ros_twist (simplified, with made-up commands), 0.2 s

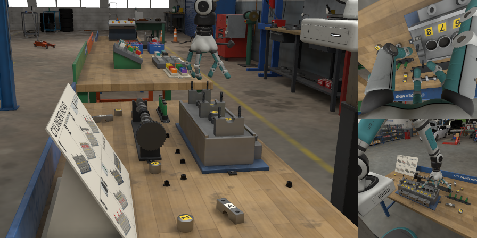R 467 -263 210, -1 -7 -100, 95 32 -3, 47, tips 0 -31 147, 112 -36 130, 19 26 147, -19 25 146, -110 -36 132. Base. Camera 816 1286 466, -16 -95 -26, -99 16 1

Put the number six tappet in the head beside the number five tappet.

twist: {linear: {x: -0.011, y: -0.235, z: -0.061}, angular: {x: 0.06, y: -0.01, z: -0.02}}
gripper: {position: 0.047}
thumb: {thumb_x: 0.000, thumb_y: 0.000, thumb_z: 0.000}
index: {index_x: 0.000, index_y: 0.000, index_z: 0.000}
middle: {middle_x: 0.000, middle_y: 0.000, middle_z: 0.000}
ring: {ring_x: 0.000, ring_y: 0.000, ring_z: 0.000}
little: {little_x: -0.002, little_y: 0.000, little_z: -0.006}
cmd_vel: {linear: {x: 0.000, y: 0.000}, angular: {z: 0.00}}
